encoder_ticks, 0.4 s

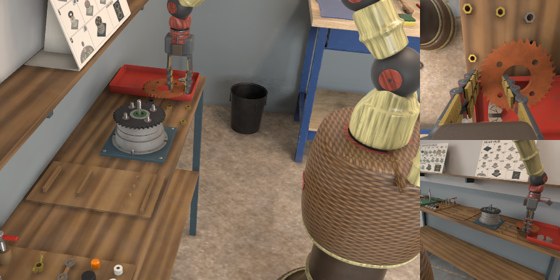R joints 28 37 25 70 1 50 -119, 621 -290 67, -1 1 -100, 100 -1 -1, 45. Torso joints 246. Base. Camera 373 1166 800, 7 -84 -54, -99 -12 6
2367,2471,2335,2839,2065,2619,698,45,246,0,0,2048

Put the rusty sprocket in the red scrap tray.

2398,2609,2260,2677,2063,2706,671,35,246,0,0,2048
